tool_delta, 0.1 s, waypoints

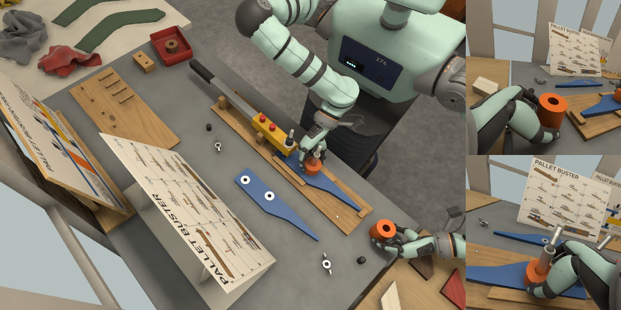R 207 769 402, 16 89 -42, -93 0 -36, 26, tips 13 13 105, 13 64 105, 6 38 53. L 369 799 217, -54 57 61, 75 0 66, 26, tips 12 -13 104, 12 -65 105, 5 -38 53. Base. Camera 1669, -1 87 49, 100 1 0

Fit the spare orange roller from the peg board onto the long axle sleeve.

R498500503500500500486t501515498i502484497m500500500 L501500500500500500486t501486498i501513498m500500500 B500500500
